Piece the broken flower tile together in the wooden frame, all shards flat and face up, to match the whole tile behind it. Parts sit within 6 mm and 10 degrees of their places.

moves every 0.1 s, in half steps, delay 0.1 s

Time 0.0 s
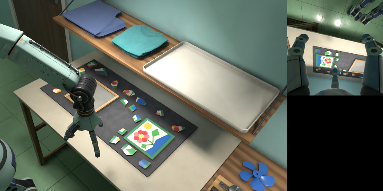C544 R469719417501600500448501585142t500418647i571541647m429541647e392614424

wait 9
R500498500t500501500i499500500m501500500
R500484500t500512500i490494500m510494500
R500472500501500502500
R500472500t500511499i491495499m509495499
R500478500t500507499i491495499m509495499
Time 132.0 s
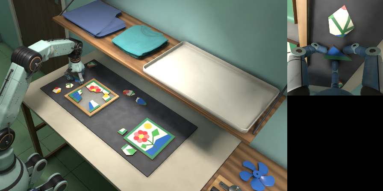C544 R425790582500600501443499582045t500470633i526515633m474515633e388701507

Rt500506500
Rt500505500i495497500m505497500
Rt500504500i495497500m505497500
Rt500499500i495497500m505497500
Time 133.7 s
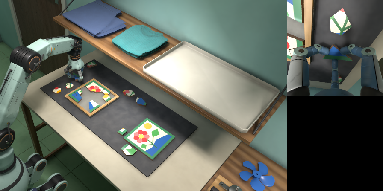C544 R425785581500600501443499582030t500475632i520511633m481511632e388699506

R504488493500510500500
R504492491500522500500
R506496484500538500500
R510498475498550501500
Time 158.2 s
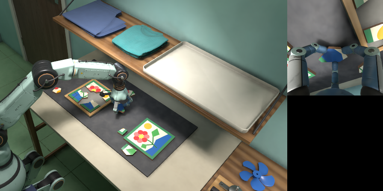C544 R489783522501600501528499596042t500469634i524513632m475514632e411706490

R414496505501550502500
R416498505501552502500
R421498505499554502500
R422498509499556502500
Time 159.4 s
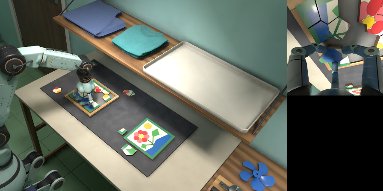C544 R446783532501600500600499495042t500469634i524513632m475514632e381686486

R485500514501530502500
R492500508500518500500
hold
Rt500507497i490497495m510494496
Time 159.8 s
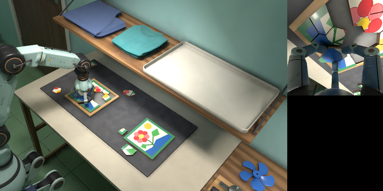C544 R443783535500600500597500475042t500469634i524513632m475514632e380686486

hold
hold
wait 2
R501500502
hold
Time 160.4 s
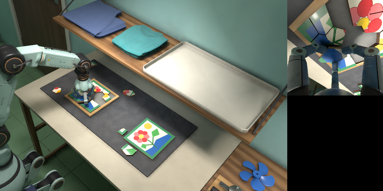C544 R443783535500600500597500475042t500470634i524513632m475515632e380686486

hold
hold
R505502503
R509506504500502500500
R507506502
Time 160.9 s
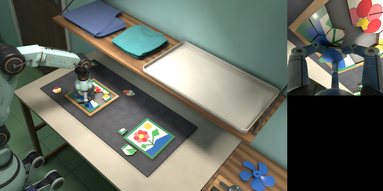C544 R444783535500600500597500475042t500470634i524513632m475515632e380686486

R502504501
R500506500
R500508500
R500508500
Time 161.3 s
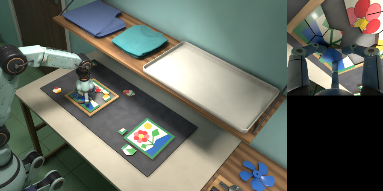C544 R445784536500600500597500475042t500470634i524513632m475515632e381686487

R500508500
hold
R499506498i493495498m512495493
hold
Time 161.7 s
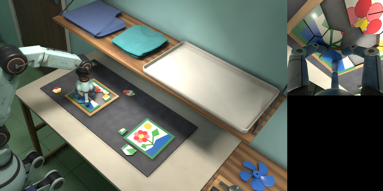C544 R445785536501600501597500475041t500470634i522514630m474514634e382687487

hold
hold
hold
hold
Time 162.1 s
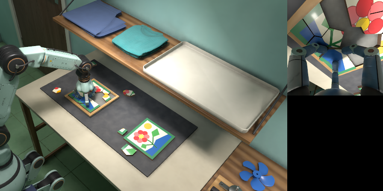C544 R445786536500600500597500475042t500470633i523513632m475515633e382687487

Rt500503499i496498498m506497497
R500498500t500501500i499500500m501500500
Rt500498500i502501500m498501500
R501496502t500496501i504502500m496502501
R497490503
R493486504t500498500i503502501m498501500
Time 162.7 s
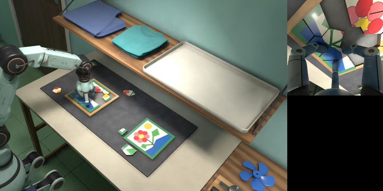C544 R445785536500600500597500475045t500468634i525514632m474516633e382687487

R490488507500498500500t500500499
R483492513500496500500t500501499i501501501
R469496521500494500500
R453500532500492500500t500501500
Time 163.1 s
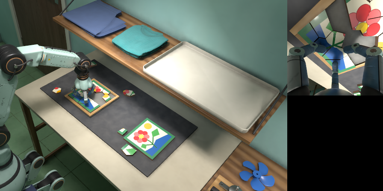C544 R442783538500600500597500476049t500467633i527516633m472517633e380686487

R439500542500490500500
R430500548500488500500
R425500552500486500500
R424500554501486502500
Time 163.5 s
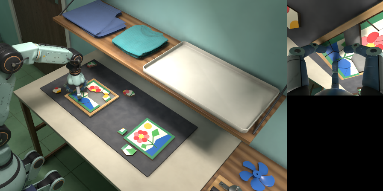C544 R430783546501600500599499483049t500468633i528516633m472517633e376685487

R423498552501486502500
R428498549502488501500
R439502542502490501500
R453506532501492502500
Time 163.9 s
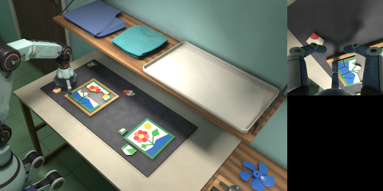C544 R413782558501600500600499493049t500468633i528516633m472517633e373684489

R467506524
R483504513500496500500
R493502504
hold
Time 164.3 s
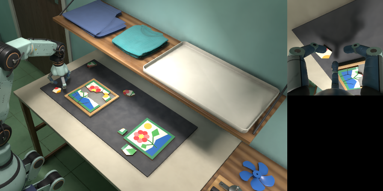C544 R405784563501600500600499498049t500468633i528516633m472517633e373685491

R500500500
hold
hold
B492499500
B480497500
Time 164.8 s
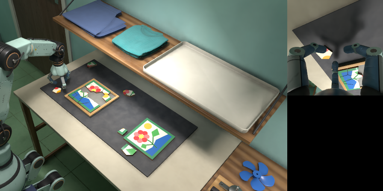C544 R405784563501600500600499498049t500468633i528516633m472517633e373685491

B473496500
B478497500
hold
hold
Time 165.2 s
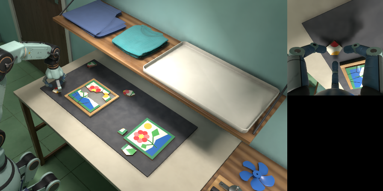C544 R400783555501600501600499498049t500468633i528516633m472517633e368685483

hold
hold
hold
hold
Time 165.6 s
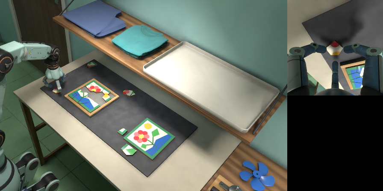C544 R400784556501600500600499498049t500468633i528516633m472517633e368685483

R500506500
R498512501500502500500
R499518502
R499520502
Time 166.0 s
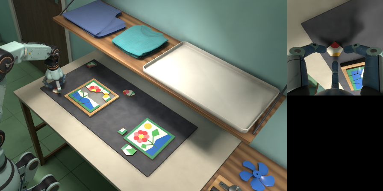C544 R400785556501600500600499497049t500468633i528516633m472517633e368685484

R500520500
R500518500
R500512500
R500508500
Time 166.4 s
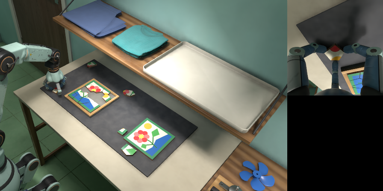C544 R400790556501600500600499497049t500468633i528516633m472517633e369686485

hold
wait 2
Rt500504499i496498499m505497499
hold
Rt500504499i495498499
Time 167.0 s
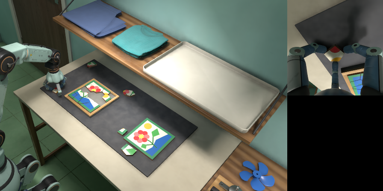C544 R400790556501600500600499497048t500468633i527516633m472516633e369686486

Ri496498500m504497500
Rt500497501i496498500m500499500
Rt500498500i498499499m503498498
Rt500502499i494497497m507496496
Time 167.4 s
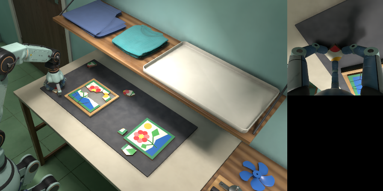C544 R400790556501600500600499497041t500470633i523513633m475514633e369686486

Ri495497497
R500498500t500502499i497498498m504498498
R500496500
R500492500i495499498m504498499
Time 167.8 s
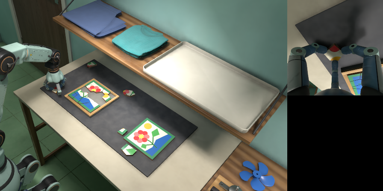C544 R400790556501600500600499497039t500470633i523512632m477513632e369686486

R500488500t500503499i495498497m505498498
R500482500i494498497m506497498
R500478500t500504499m507496497
R502478499t500505498i493497496m508496496
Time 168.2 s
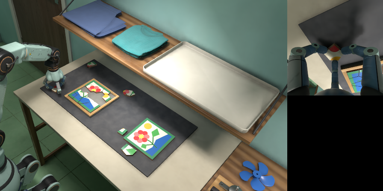C544 R400787556501600501600499497039t500470633i523512632m477513632e368686484

R504482499t500504498i493498497m507496496
R510486499501498502500
R518490499500496500500
R532494497500492500500
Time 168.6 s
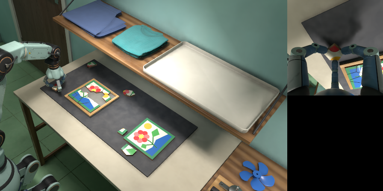C544 R402783556500600501600500499039t500470633i523512632m476513632e368685483

R550496494500486500500
R570498491500482500500
R584500489500478500500
R595500490500474500500
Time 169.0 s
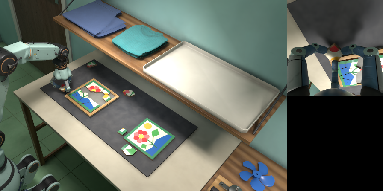C544 R414782554500600501600500510039t500470633i523512632m476513632e371687485

R601500489500474500500t500505498i492497496m509495495
R601500489499474498500t500506497i491496495m510495494
R601500489499474498500t500507497i490496495m511494494
R601500489499474498500
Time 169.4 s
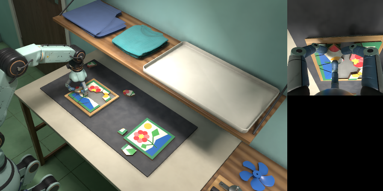C544 R436782552500600500596500529039t500470633i523512632m476513632e379692489

R599500489502476499500
R587500491502478499500
R570502491499482498500
R552500494499486498500
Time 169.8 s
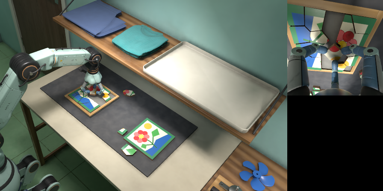C544 R456782549499600501589500546039t500470633i523512632m476513632e390700493

R534500497499492498500
R514500498499496498500
R504500499
hold
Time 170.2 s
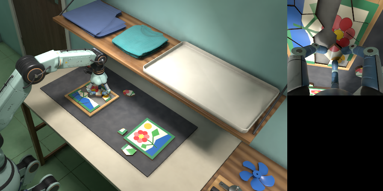C544 R462782548500600500586500551039t500470633i523512632m476513632e395704494

R500500500
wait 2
R504504499
R508510500
R508508500
R502506499
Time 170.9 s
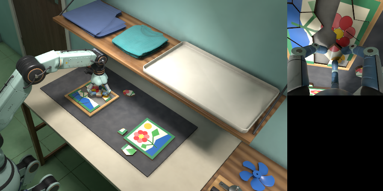C544 R463783548500600500586499551039t500470633i523512632m476513632e396705495

R500506500
R500508500
R500510500
R500508500
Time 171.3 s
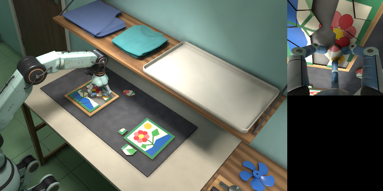C544 R463785548500600500586500551039t500470633i523512632m476513632e396705495

R501504502i490497496
R503502503
R503500503
hold
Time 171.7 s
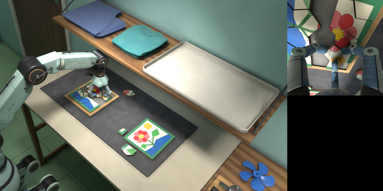C544 R464786548500600500586499551039t500470633i522512632m476513632e397706495

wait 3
Rt500503499i495498498m506497497
R500498500t500499500i499500500m501500500
R500496500t500498500i502501500m498501500
R500494500t500496501i504502500m496502500
R501490498t500495502i507504502m494504502
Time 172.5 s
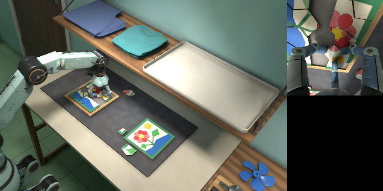C544 R464786549500600500586499551040t500470633i523512632m477513632e397706495

R504488493t500497501
R506488486500498500500t500499501
R511492478500496500500
R518496462500492500500t500501500
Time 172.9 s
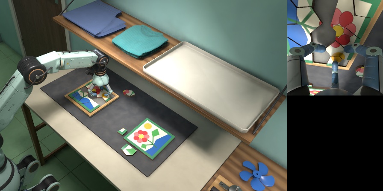C544 R465783547501600500586499551051t500465634i529516634m471517634e397705494

R526500445500490500500
R534500428500488500500
R542500418500486500500
R545500409500484500500
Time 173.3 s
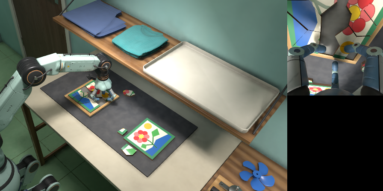C544 R470783536500600501582499557051t500467634i529516634m471517634e398703490

R545502407500484500500
R545506407500484500500
R545512407500484500500
R546512404500484500500
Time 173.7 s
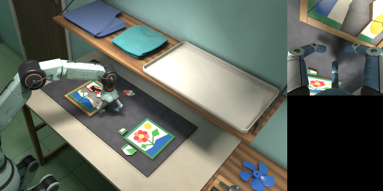C544 R480783515500600501574499567051t500467634i529516634m471517634e401702482

R545508409498484499500
R544502411498484499500
R542500414500486500500
R536498428500488500500
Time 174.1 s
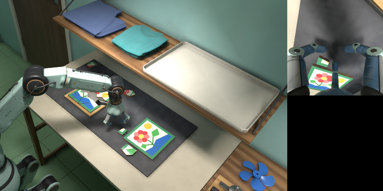C544 R490785495500600501565499576051t500467634i529516634m471517634e407704476

R528498443499490498500
R518500462499494498500
R511500478
R504500491498498501500
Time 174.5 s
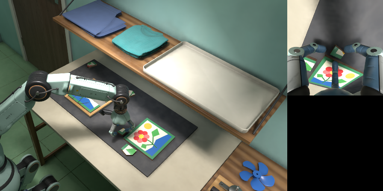C544 R496785482501600501559499580051t500467634i529516634m471517634e411706471

hold
hold
R500500500
hold
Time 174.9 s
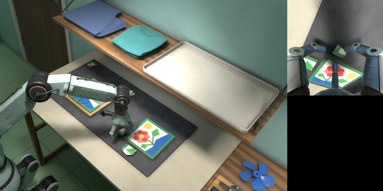C544 R496785481500600501559499581051t500467634i529516634m471517634e411706470

hold
Rt500505498i495498498m505497498
hold
R499500498
R499502496i495497500m505497500
R497502497
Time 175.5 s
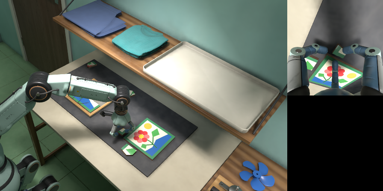C544 R496785480500600500559499581042t500471633i525514633m475514633e411706470

R497502497t500498501i496497500m504498500
R496502495t500496502i495497500m505497500
R498504494t500496501i495497500m505497500
R498504494i495498500m505497500
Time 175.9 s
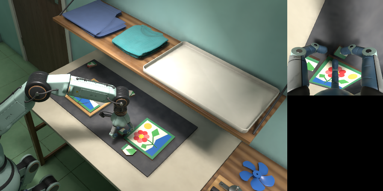C544 R495785479500600501559499581035t500469634i520511633m480511633e411706470

R496504495i495497500m505497500
R496502495i495497500m505497500
R496502495i495497500m505497500
R496502495500502500500i495497499m505497499
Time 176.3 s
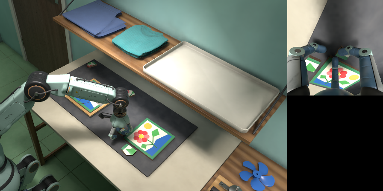C544 R495786478500600501559499581028t500467634i514508633m486508633e410705470

R496502495i495497499m505497499
Ri495497500m505497500
R499502496i496498500
Ri496498500m504498500
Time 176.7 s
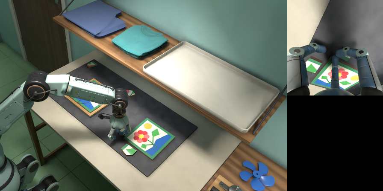C544 R494786477500600501559499580019t500467634i509505633m492505633e410704469

R499502498
R500506500t500503499i497498498m503498498
R500512500t500504499i497498500m503498500
R500514500t500504499
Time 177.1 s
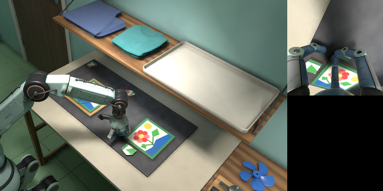C544 R494788477500600501559499580015t500468633i507503633m493503633e410704469

R500514500
R500510500
R500506500
R502504506i497500498m503500498
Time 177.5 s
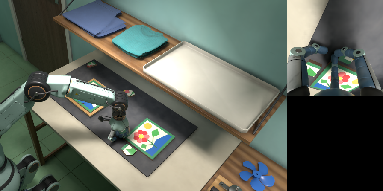C544 R494790477500600501559499580012t500471633i507502634m494502634e410705469

R503504512t500497501i495499496m505498496
R506504513t500501500i491497493m509496493
R506502515t500504498i487495490m513494490
R506502515t500506498m513495490
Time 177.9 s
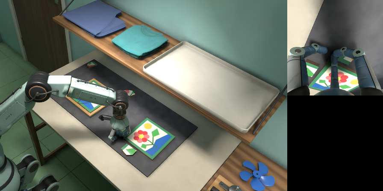C544 R495790479500600501559499580011t500471633i506500632m494500633e411706470

R506502513t500499500i499503501m501503500
R506500513t500497501
R506500513
R506502513i499502500
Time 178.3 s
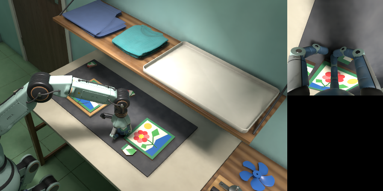C544 R496790482500600501559499580011t500472632i506500633m493501633e412707471

R506502513m502501499
R506502515
R506502515t500496502i499501499m502500498
R506502515t500500501i495499496m506498495
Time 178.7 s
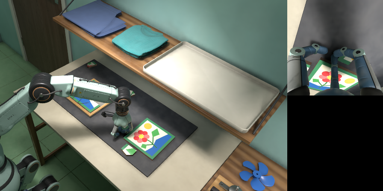C544 R497790485500600501559499580012t500471632i506501633m493502633e413709472

R506502513t500504499i491496492m510496492
Rt500507497i490496491m511495491
R501500502i491497493m510496492
R499496498t500502499m509498493
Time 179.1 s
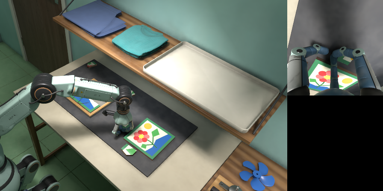C544 R498791487500600501559499580009t500475632i506498630m494499631e414710473

R499490496i491499494
R499484496i492499494m508499494
R499480498
R500480500m507499494
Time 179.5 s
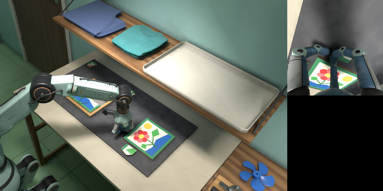C544 R498788486500600501559499580009t500476631i506497630m494498630e414710472

R500482500i493499494
R500490500
Rm507499495
Ri494500495m506500495
